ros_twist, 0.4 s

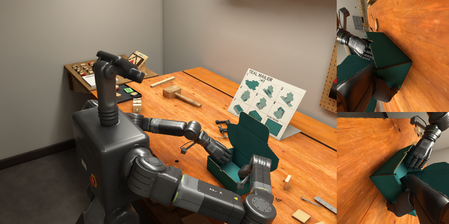R 543 -167 22, 44 -11 -89, 0 99 -12, 24, tips 15 27 124, 21 66 125, 4 66 125, -13 67 122, -28 69 109. L 562 36 31, 73 6 -68, 4 99 14, 7, tips 17 -37 122, 23 -60 125, 4 -59 124, -13 -57 122, -28 -59 109. Base. Camera -318 -867 934, 47 75 -46, 85 -53 0

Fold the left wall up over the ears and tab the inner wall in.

right_twist: {linear: {x: 0.001, y: 0.001, z: 0.000}, angular: {x: 0.00, y: 0.00, z: 0.00}}
right_gripper: {position: 0.027}
right_thumb: {thumb_x: 0.000, thumb_y: 0.000, thumb_z: 0.000}
right_index: {index_x: 0.000, index_y: 0.000, index_z: 0.000}
right_middle: {middle_x: 0.000, middle_y: 0.000, middle_z: 0.000}
right_ring: {ring_x: 0.000, ring_y: 0.000, ring_z: 0.000}
right_little: {little_x: 0.000, little_y: 0.000, little_z: 0.000}
left_twist: {linear: {x: 0.002, y: 0.010, z: 0.007}, angular: {x: 0.25, y: -0.02, z: 0.01}}
left_gripper: {position: 0.000}
left_thumb: {thumb_x: 0.000, thumb_y: 0.000, thumb_z: 0.000}
left_index: {index_x: -0.001, index_y: 0.003, index_z: -0.001}
left_middle: {middle_x: 0.001, middle_y: 0.005, middle_z: -0.004}
left_ring: {ring_x: 0.000, ring_y: 0.000, ring_z: 0.000}
left_little: {little_x: 0.000, little_y: 0.000, little_z: 0.000}
cmd_vel: {linear: {x: 0.000, y: 0.000}, angular: {z: 0.000}}
